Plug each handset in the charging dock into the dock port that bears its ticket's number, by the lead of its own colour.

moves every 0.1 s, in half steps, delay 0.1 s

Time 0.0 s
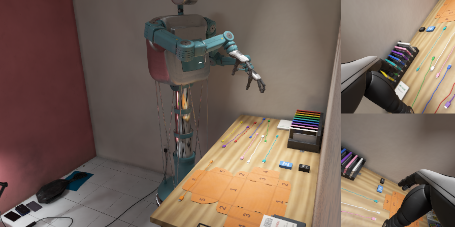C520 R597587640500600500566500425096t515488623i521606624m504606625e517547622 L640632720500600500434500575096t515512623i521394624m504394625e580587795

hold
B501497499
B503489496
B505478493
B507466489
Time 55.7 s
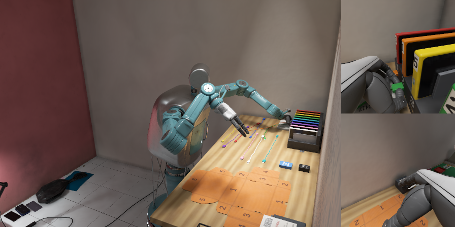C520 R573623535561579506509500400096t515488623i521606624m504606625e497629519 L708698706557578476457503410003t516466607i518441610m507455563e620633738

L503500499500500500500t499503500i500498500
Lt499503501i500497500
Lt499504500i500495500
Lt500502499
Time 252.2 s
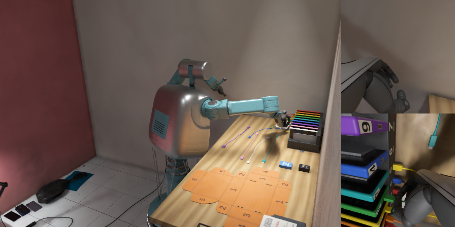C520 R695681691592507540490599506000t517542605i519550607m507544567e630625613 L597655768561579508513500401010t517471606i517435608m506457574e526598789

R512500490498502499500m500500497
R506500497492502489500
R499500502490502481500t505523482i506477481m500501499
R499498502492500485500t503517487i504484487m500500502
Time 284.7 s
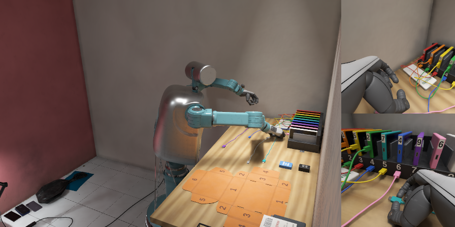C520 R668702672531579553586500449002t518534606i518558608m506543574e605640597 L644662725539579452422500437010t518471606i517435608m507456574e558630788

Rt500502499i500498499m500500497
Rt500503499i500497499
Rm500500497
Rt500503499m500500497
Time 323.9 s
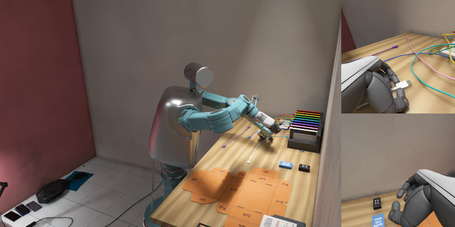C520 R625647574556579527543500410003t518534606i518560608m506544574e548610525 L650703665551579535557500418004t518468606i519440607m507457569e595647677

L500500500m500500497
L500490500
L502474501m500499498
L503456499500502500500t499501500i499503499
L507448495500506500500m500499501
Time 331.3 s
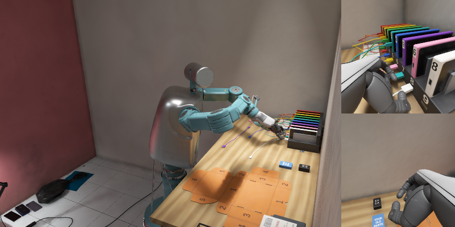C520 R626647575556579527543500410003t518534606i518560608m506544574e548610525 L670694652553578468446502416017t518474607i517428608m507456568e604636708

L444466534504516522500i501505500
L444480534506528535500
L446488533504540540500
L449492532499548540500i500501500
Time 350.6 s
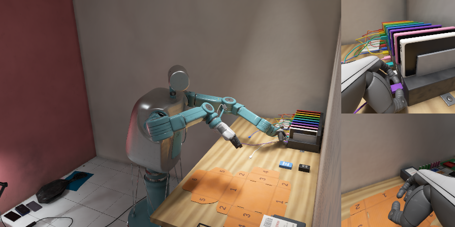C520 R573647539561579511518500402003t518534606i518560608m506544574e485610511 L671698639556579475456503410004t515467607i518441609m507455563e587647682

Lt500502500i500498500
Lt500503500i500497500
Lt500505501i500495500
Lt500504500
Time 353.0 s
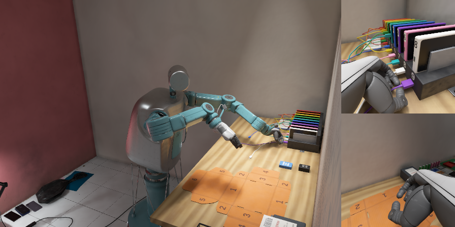C520 R573647539561579511518500402003t518534606i518560608m506544574e485610511 L666699642554579470451500413001t517465607i518443608m506457574e588646693

Lt500499500i500501500m500499500
Lt501498499i501503499m500500499
Lt501492496i501507496m500500498
L503500499500498500500t500500499i500501500m500500501
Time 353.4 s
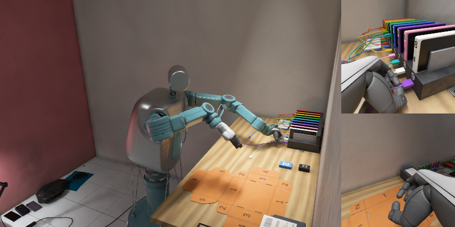C520 R573647539561579511518500402003t518534606i518560608m506544574e485610511 L666699642554579470451500413000t518463606i519445607m506456574e588646693

L504500497500496500500t499501501i499497501m500500501
L506498497500494500500t499502502i499496502
L506500497500492500500i499496502
L508500498500492500500
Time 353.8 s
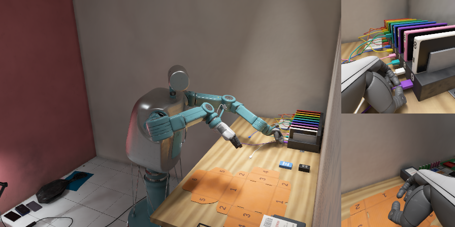C520 R573647539561579511518500402003t518534606i518560608m506544574e485610511 L666699642554579472454500411000t517462605i519445607m506457574e588646691

L509502496500492500500t501501502i499497502
L512500495
L514502494t502501502
L514502494
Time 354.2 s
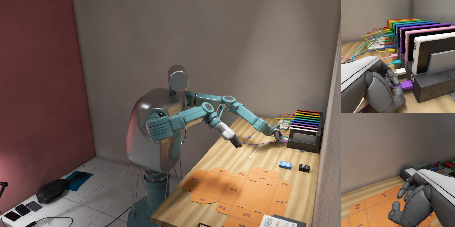C520 R572647539561579511518500402003t518534606i518560608m506544574e485610511 L666699642556579475459500409000t516462606i519444607m506456574e588646688

Lt503502502
Lt504502502i499497503
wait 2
L506500497500510500500t505502503
L498500499500516500500t505506503i498493504
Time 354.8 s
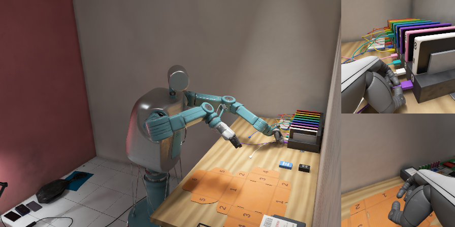C520 R572647539561579511518500402003t518534606i518560608m506544574e485610511 L666699642556579474458500409000t516462606i519444607m506456574e588646688

L498500499500514500500t505509503i498490503
Lt505510502i499491501
Li500499498
R500502500t500497500i500503500 L499498497t503506501i501503498
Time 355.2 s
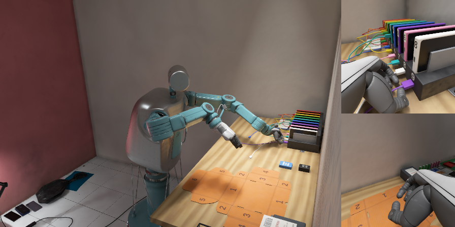C520 R573647539561579511518500402003t518534606i518560608m506544574e485610511 L666699642554579470451500413010t521470608i517434610m506456574e588646692

R496508503504506500500t499494501i499506500 L491486504t498499499
R493516505511512501500 L480470512t496496498
R494518508518522505500t500497500 L469454515
R494518508526530507500i500501500 L459446517
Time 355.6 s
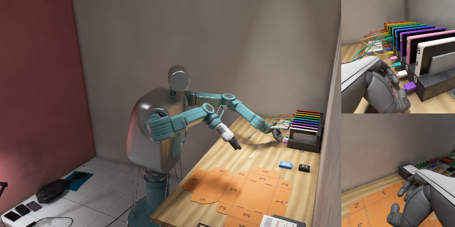C520 R572650540561579512509508401011t517529607i517566608m506544574e487610511 L662693643554579470451501413007t518469607i518438608m506457574e589643697

R494518508530538507500 L452438518499510502500
R494520508532546508500 L446434517499520502500
R494520508534552509500 L442434512500532500500
R494520508534556509500e535484516 L437436503500540500500
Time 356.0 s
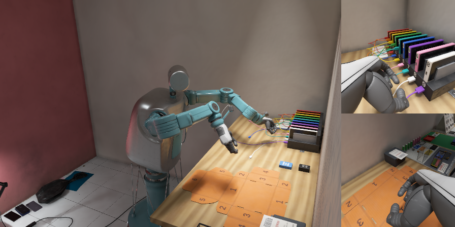C520 R570653541560579511482527406011t518529606i518566608m506544574e492609513 L652681646551579465443500418006t518468607i518438608m506457574e588637707

R494518508531558510500 L430434495502540501500
R494516508528560511500 L422430488501536503500
R494518508526562511500 L415430482499530502500
R496518507523562512500 L412428478500526500500
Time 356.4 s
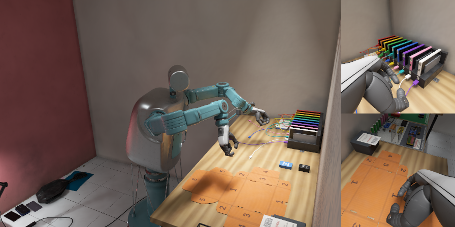C520 R569658542558582504443544431011t518529606i518566608m506544574e499606516 L637667644539579453423500436006t518468607i518438608m506457574e585630721

R496516507520562513500 L409428475500520500500
R494518506518564512500 L409426472501514503500
R494518506516564513500e530500516 L409430470501510503500
R494518506514564516500e530502516 L415434473
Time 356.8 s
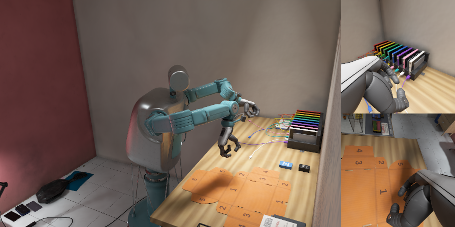C520 R567662544547588489413544477011t518529606i518566608m506544574e508607520 L615649638532579448415500448006t518468607i518438608m506457574e583620722

R496518507511564517500e530504516 L426444477e502454467
R496520507509564518500 L441454480500502500500e495448470
R495518504506564519500 L466474487e494464481
R495518504505564521500 L487490495
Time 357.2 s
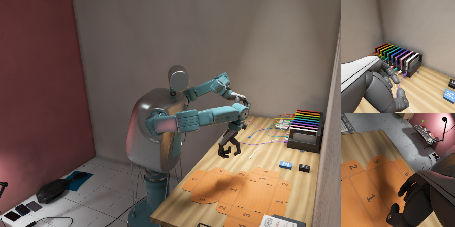C520 R566666545529593479407533518011t518529606i518566608m506544574e513608522 L603640634532579447414501449006t518468607i518438608m506457574e583613717

R497520505504564522500
R496520507503562524500
R494518506500562525500
R495520504499562527500
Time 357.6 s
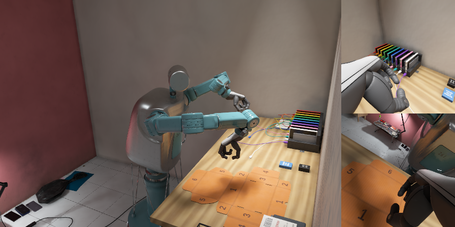C520 R564670546501597474421517559011t518529606i518566608m506544574e519612525 L602640634532579447414500449006t518468607i518438608m506457574e582611716

R495520504498560529500
R495522504497558530500
R493522505497558532500
R493524505497558532500
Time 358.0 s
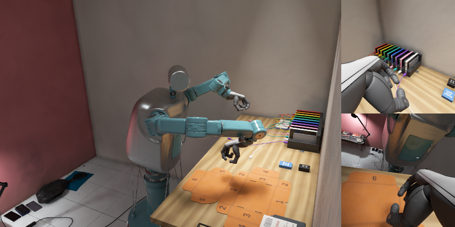C520 R561674547466592480457503590011t518529606i518566608m506544574e524619526 L602640634532579447414500449006t518468607i518438608m506457574e582611716

R493526505497554532500
R493528505497548530500
R490536506499536524500e504524497
R490544506498524517500
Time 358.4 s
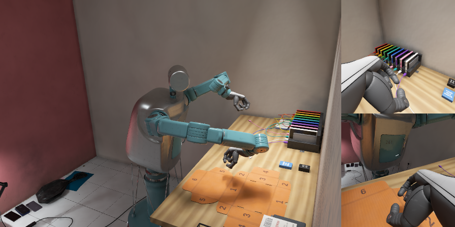C520 R559679549444582493488500599011t518529606i518566608m506544574e525624526 L602640634532579447414500449006t518468607i518438608m506457574e582611716

R495530504498512508500
R499512502
hold
L500500500
hold
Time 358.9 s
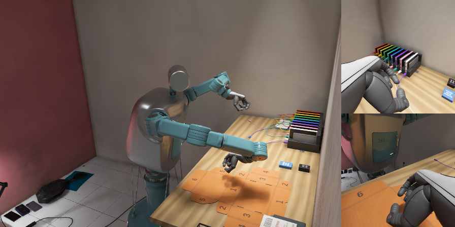C520 R558684550439579497496500600011t518529606i518566608m506544574e525627526 L602640634532579447414500449006t518468607i518438608m506457574e582611716

hold
hold
hold
R499500497
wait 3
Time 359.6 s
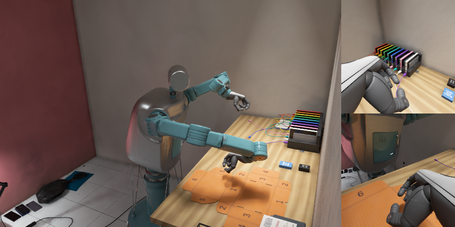C520 R558684549439579497496500600011t518529606i518566608m506544574e525627526 L602640634532579447414500449006t518468607i518438608m506457574e582611716

B501500502
B502502509
R502500501 B504504520
B507505531
B510507540
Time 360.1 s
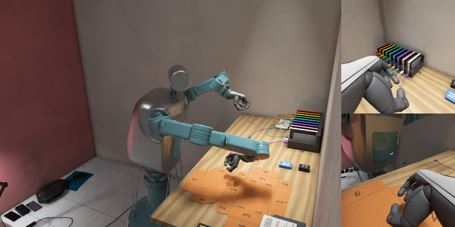C520 R561684552439579495493500600011t518529606i518566608m506544574e529627528 L604640638533579448416500446006t518468607i518438608m506457574e582611720

B512508548
B513510556
B515511564
B516513569
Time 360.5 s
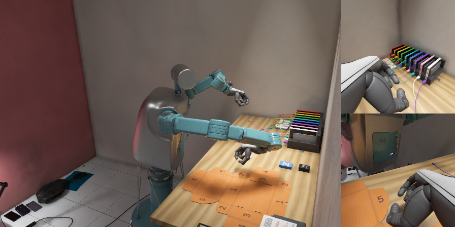C520 R583684572441579485476500597011t518529606i518566608m506544574e560627546 L610640664542579455426500433006t518468607i518438608m506457574e573611744

B517513573
B517514576
L500500500 B517514578
B518514578
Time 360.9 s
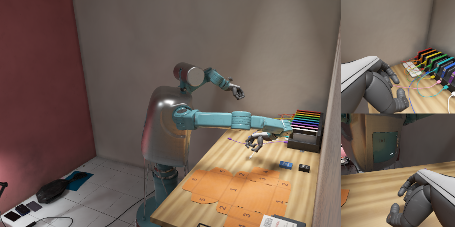C520 R604684600445579474457500590011t518529606i518566608m506544574e583627566 L612640696550579464441500419006t518468607i518438608m506457574e562611763

B518514576
B517514573
B516513570
B514511565
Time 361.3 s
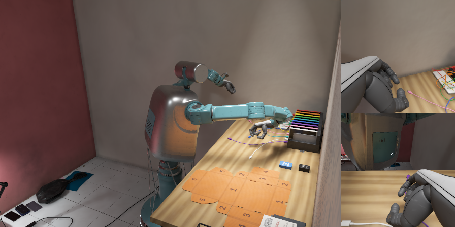C520 R621684638452579461437500578011t518529606i518566608m506544574e608627600 L606640733557579476461500408006t518468607i518438608m506457574e541611787

B513510557
B511509549
B510507541
B508505532
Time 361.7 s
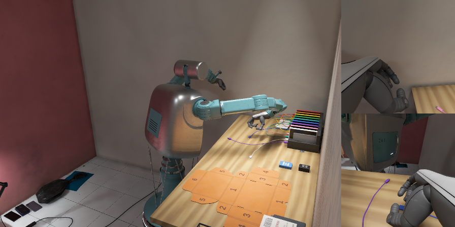C520 R627684672461579453423500564011t518529606i518566608m506544574e623627634 L594640762560579488480500402006t518468607i518438608m506457574e519611803

B505503522
B502502511
hold
hold
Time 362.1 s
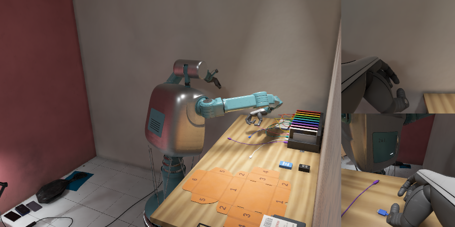C520 R628684681464579450420500559011t518529606i518566608m506544574e625627641 L590640769561579491486500401006t518468607i518438608m506457574e514611805

hold
hold
hold
R490526488
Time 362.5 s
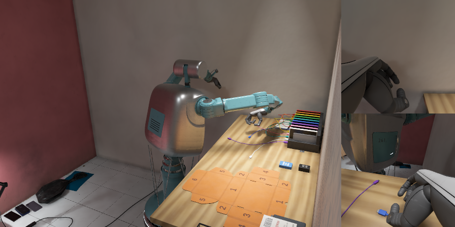C520 R628684681464579451420500560011t518529606i518566608m506544574e625627641 L590640769561579491486500401006t518468607i518438608m506457574e514611805

R484552475500498500500
R480566469
R483562473499498502500
R484554478
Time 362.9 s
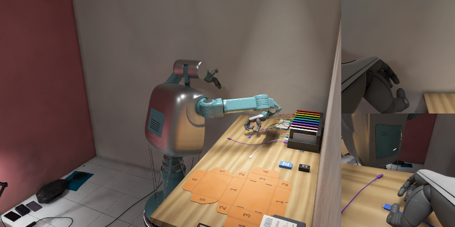C520 R624696675464579450419500559011t518529606i518566608m506544574e626632636 L590640769561579491486500401006t518468607i518438608m506457574e514611805

R488542484
R494528490
R496516495
R498508499
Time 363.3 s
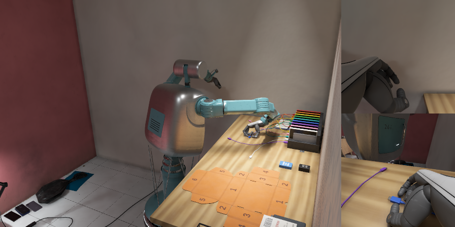C520 R622702673464579450419500558011t518529606i518566608m506544574e626634635 L590640769561579491486500401006t518468607i518438608m506457574e514611805

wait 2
Rt500502501i500498501
Rt499505501i500496501
Rt499505500
Rt499504500i500495500
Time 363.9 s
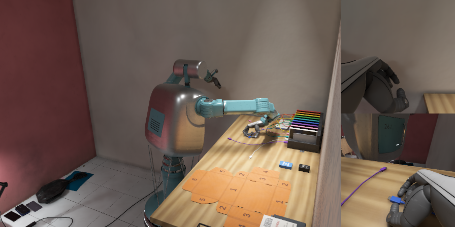C520 R622702673464579450419500558009t518530607i518564608m506544574e626635635 L590640769561579491486500401006t518468607i518438608m506457574e514611805

Ri500495500
Ri500495500
Rt499502500i500495500
Rt499498500i500499500
